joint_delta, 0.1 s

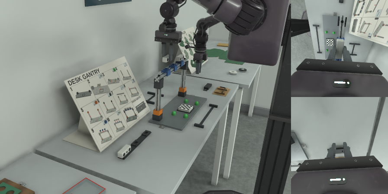R joints 95 78 -123 93 -62 -1 104, 399 -474 872, 0 0 -100, 0 -100 0, 24. L joints 117 16 -109 108 -72 21 -88, 409 13 1068, 0 1 -100, 100 0 0, 21. Torso joints 797. Base. Camera -75 1174 1399, 42 -82 -39, -89 -46 2

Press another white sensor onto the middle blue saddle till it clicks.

R500500500501500500501500 L484416516430501507521479 B500500500
